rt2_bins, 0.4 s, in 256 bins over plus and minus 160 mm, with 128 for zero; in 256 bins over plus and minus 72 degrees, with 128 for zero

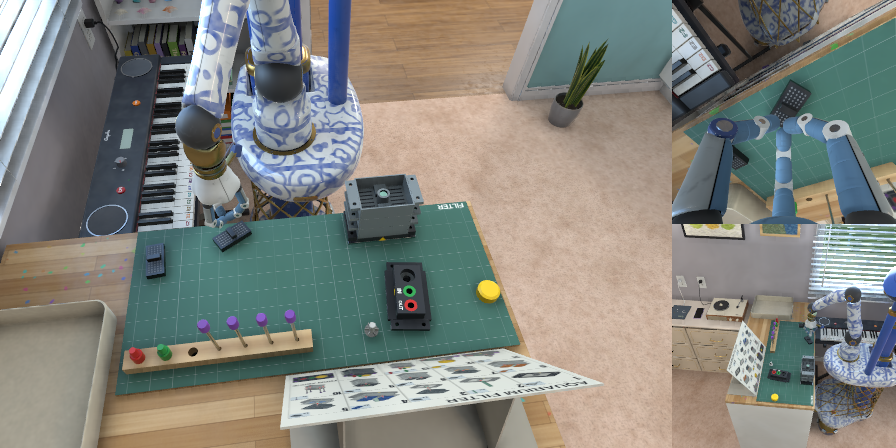R 342 -138 81, 0 0 -100, 84 54 0, 4, tips 0 -14 142, 7 4 140, -7 4 140. Base. Camera 959 6 873, -59 9 -81, 12 99 2

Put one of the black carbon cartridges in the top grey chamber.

0 128 128 125 128 128 128 202 128 123 131 138 133 133 118 134 133 128 128 128
